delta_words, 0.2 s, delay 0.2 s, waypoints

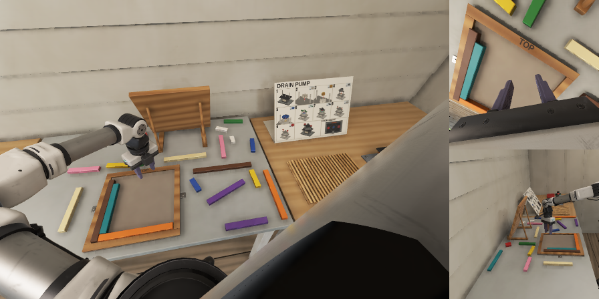R -308 575 423, -12 99 -3, 59 9 80, 46. Base. Camera 658, 0 73 68, 100 0 0

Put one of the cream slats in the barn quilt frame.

R right 26 down 2 away 28 tipaway 2 ccw 9 tipright 2 B500500500
